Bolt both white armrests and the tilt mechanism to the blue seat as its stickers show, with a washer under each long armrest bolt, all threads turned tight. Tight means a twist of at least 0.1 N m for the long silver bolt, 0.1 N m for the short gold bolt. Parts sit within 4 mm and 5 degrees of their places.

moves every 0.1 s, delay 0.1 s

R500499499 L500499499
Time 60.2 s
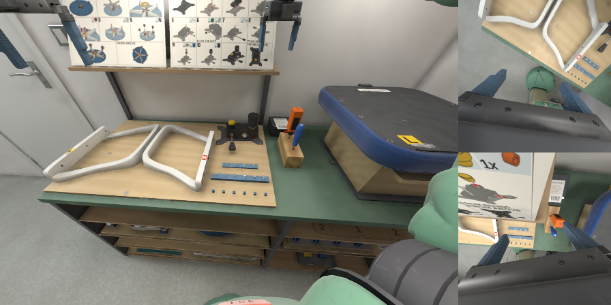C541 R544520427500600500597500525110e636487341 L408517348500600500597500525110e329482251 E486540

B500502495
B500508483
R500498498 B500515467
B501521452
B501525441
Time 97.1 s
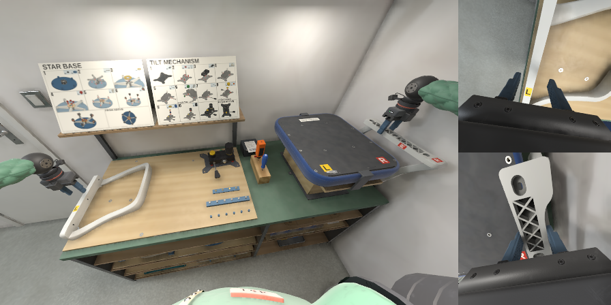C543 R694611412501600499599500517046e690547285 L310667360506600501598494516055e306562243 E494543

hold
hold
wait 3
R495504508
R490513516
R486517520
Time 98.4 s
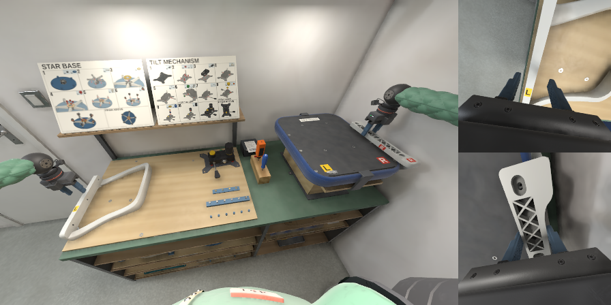C543 R688624424500600499599500517046e684547298 L310667360506600501598494516055e306562242 E494543

R498501500
R499503499
hold
hold
hold
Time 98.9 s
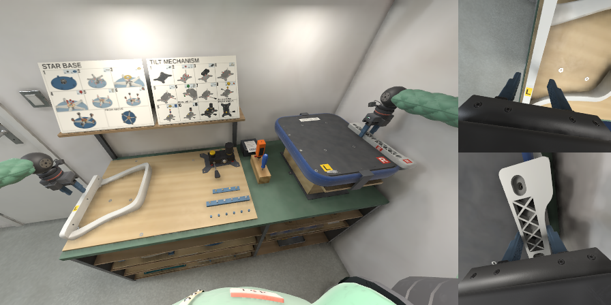C543 R687626424501600499599500517046e684547299 L310667360506600501598494516055e306562243 E494543

R499496499
R499498499500500500524
hold
hold
hold
hold
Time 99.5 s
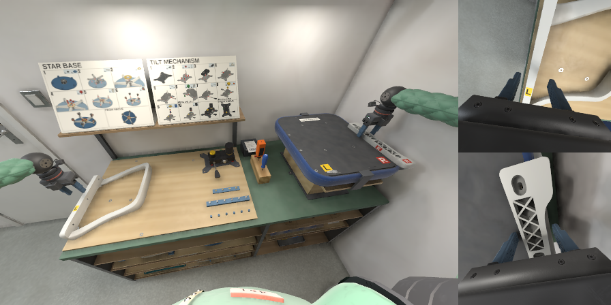C543 R687626425501600499599500517070e684547300 L310667360506600501598493516055e306562243 E494543

hold
hold
R500498498
R500496498
R500485498
R499474496
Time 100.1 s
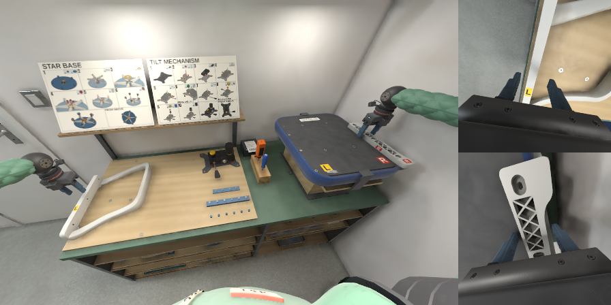C543 R687624424501600499599499517070e684547299 L310667360506600501598494516055e306562243 E494543

R497469489
R496469482
R495472476
R494477473
R494479473
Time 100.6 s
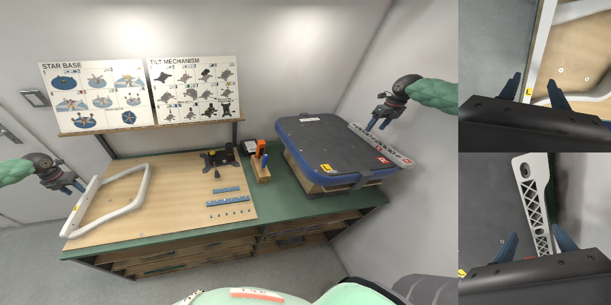C543 R685609415501600499599499517070e689546288 L310667360506600501598493516055e306562243 E494543

R494482476
R496488485
hold
hold
hold
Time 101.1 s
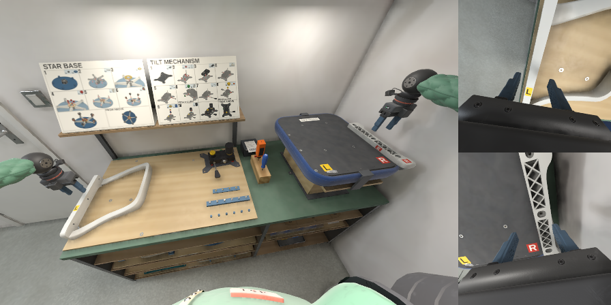C543 R684604409501600499599499517070e691547283 L310667361506600501598493516055e306562244 E494543

hold
hold
R500498497
hold
hold
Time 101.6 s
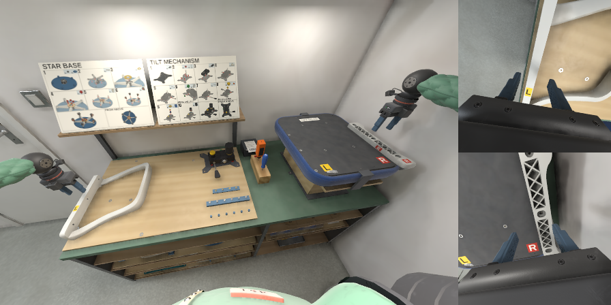C543 R684604409501600499599500517070e691547282 L310667361506600501598494516055e306562243 E494543

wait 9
R500499499
hold
hold
hold
L501511500
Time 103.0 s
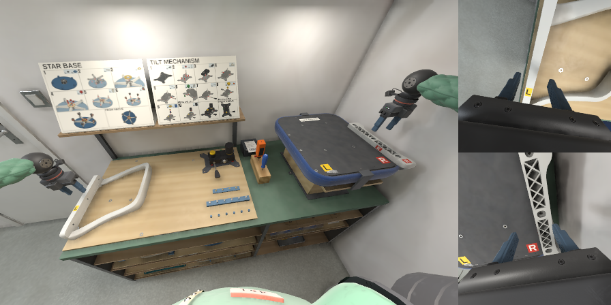C543 R684605409501600499599500517070e691547282 L310667361506600501598494516055e306562243 E494543

L502523501
L501528501
R499498500 L500527500
L500524498e503508515
L500521498e503507515
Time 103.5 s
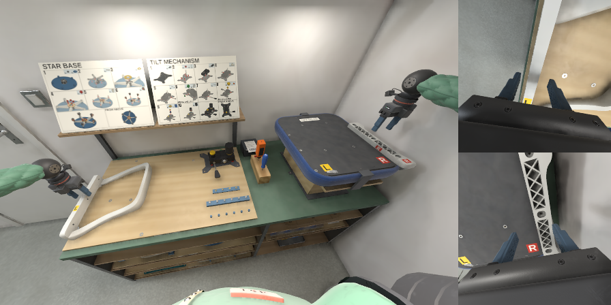C543 R684605409501600499599500517070e691547282 L311680361507600501598493516055e307566249 E494543

L500514499e502505513
R500499498e498498506 L500510499e502506510
hold
L500501499
hold
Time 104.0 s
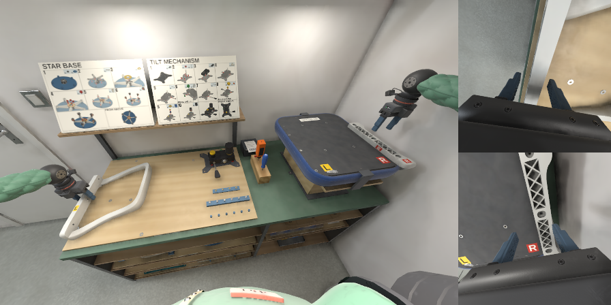C543 R684605409501600499599500517070e691547282 L311686361506600501598493516055e307567251 E494543

hold
L500498499500500500460
L500498499500500500460
L500498499500500500460
hold
L500499499500500500466
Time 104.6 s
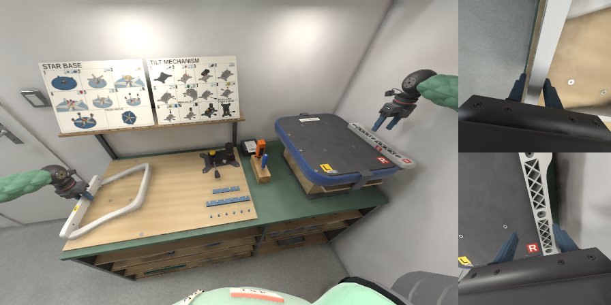C543 R684605409501600499599500517070e691547282 L311686361506600501598494516021e307567251 E494543

hold
hold
L500499499500500500500
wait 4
R483495498500503500500 L500487499
R465490497500506499500 L502474500
R452486496500509499500 L514467503503502501500
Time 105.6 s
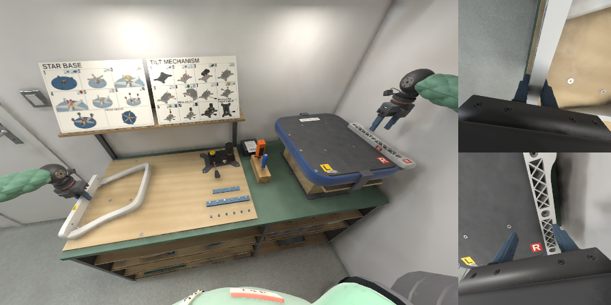C543 R676603408501600499599499513070e691546282 L311682361504600499599497516022e307566249 E494543

R445485495499510499500 L529465505505505501500
R441485495499511499500e493490519 L542464507507509504500
R442486496499512499500 L549466510508511506500
R442485497499513499500 L554467511509511508500
R442486496498513499500 L555467511508511508500
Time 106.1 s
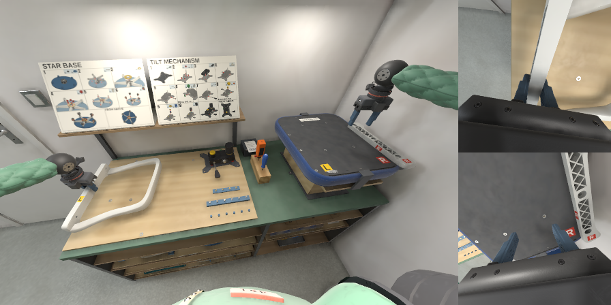C543 R645595407504600497599496491070e688543289 L332664366488599512599512501022e306563246 E494543

R442486496498513499500e487487529 L555468511508512507500e502497514
R442485496499513499500e486484530 L556468511509513507500
R442484495499513498500 L555469510509512508500
R441484495499514498500 L556470510508512508500
R441485495499514499500 L556469511508513508500
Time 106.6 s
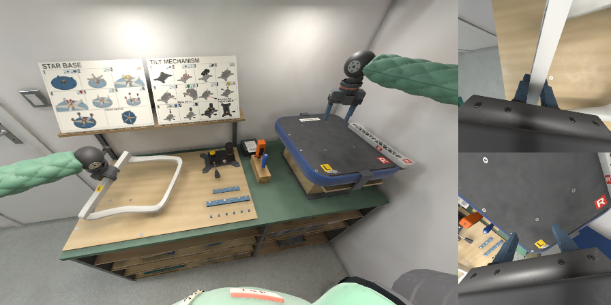C543 R613588405506600493594492466070e682536303 L362649372472591530592534482022e308563255 E494543

R441485496499514499500e477482537 L557468512509514508500
R442486495498514499500 L555469511509513508500
R441484495498515499500 L556468511509513509500e513504542
R442485495499515499500 L556468512508513509500e515504545
R441485495499514498500 L557467513508513509500e518504548
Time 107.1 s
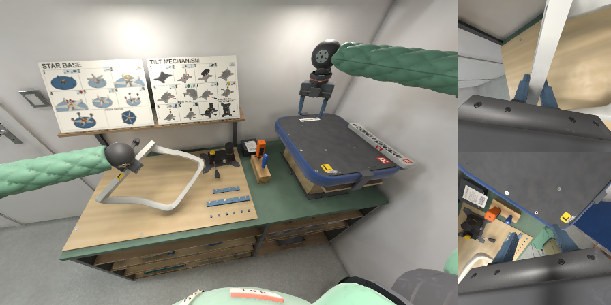C543 R581581403507599489581488442070e669527321 L392632379462576552575558469022e313566275 E494543

R442485495499514498500 L556467513509513509500e520502548
R441484496499514499500 L555467513509513509500e523499549
R442484495499514499500 L555467513508513509500e525497549
R442485495499514499500 L555467513508512508500e529498549
R441484495499514499500 L557465513508512509500e530497549
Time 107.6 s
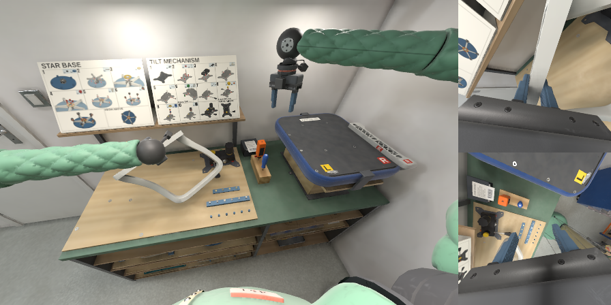C543 R549573400507599485562484423070e651517338 L421615387462558572551578464022e326565302 E494543

R440484495499514498500 L557464513508513509500e534492548
R441485495499514498500 L556464511508513509500e533488544
R442485494499514499500 L555464508508512508500e534488541
R441484493499514499500 L557463505508512509500e538486541
R443484494499513499500 L555463502508511508500e538484537
